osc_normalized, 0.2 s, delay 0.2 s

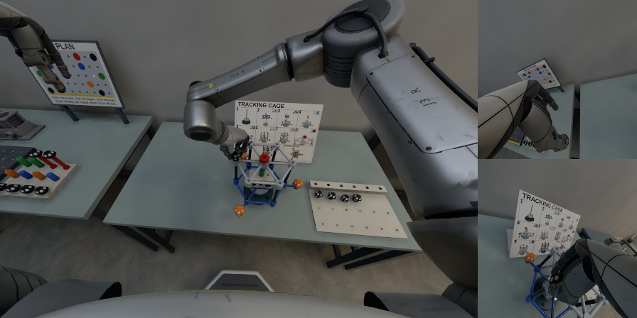R 536 34 1029, 0 -1 -100, 65 -76 1, 19, tips 15 32 133, 23 64 134, 5 71 134, -11 47 60. L 502 419 1311, 0 0 -100, -87 -49 0, 35, tips 13 -16 134, 16 -87 136, 7 -47 80, -11 -43 71. Base. Camera 130 6 1486, 64 2 -77, 3 -100 0

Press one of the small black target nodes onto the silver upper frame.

[0.002, -0.002, 0.037, 0.000, 0.000, 0.000, 0.60, -0.006, -0.082, 0.019, 0.000, 0.038, 0.012, -0.011, 0.038, 0.013, 0.000, 0.000, 0.000, 0.004, 0.000, -0.002, 0.000, 0.000, 0.000, 0.33, 0.000, 0.000, 0.000, 0.000, 0.000, 0.000, 0.000, 0.000, 0.000, 0.000, 0.000, 0.000, 0.000, 0.000, 0.000]
